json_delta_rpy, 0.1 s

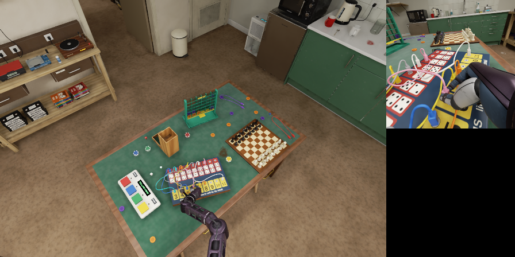R 563 -494 63, 67 -24 -70, -32 -95 1, 1, tips 17 29 104, 14 47 105, 5 38 53, -9 36 47, -18 35 43. Base. Camera 146 -152 1472, 46 -37 -81, -63 -78 0

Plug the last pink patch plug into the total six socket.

{"arm": {"position": {"x": 0.1, "y": -0.1, "z": -1.7}, "rotation": {"roll": 0.0, "pitch": -0.1, "yaw": -0.2}, "grip": 0.00}}
